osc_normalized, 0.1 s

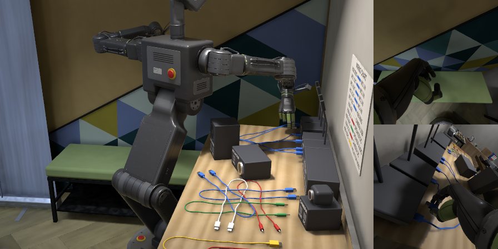R 485 -324 48, 2 -11 -99, -88 -47 4, 9, tips 15 34 124, 24 58 125, 7 58 125, -10 42 56, -22 42 51. L 419 393 292, 29 -47 -83, -60 -77 22, 9, tips 18 -30 107, 18 -64 108, 7 -44 74, -10 -40 66, -21 -39 60. Base. Camera -1336 -1273 794, 70 63 -35, 67 -74 0

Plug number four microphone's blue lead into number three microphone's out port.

[0.016, -0.026, -0.003, 0.000, 0.000, 0.000, 1.00, 0.000, 0.000, 0.000, 0.000, 0.000, 0.000, 0.000, 0.000, 0.000, 0.003, 0.010, -0.011, 0.000, 0.000, 0.000, 0.000, 0.000, 0.000, 0.000, 0.000, 0.000, 0.81, 0.000, 0.000, 0.000, 0.000, 0.000, 0.000, 0.000, 0.000, 0.000, 0.000, 0.000, 0.000, 0.000, 0.000, 0.000, 0.000, 0.000, 0.000]
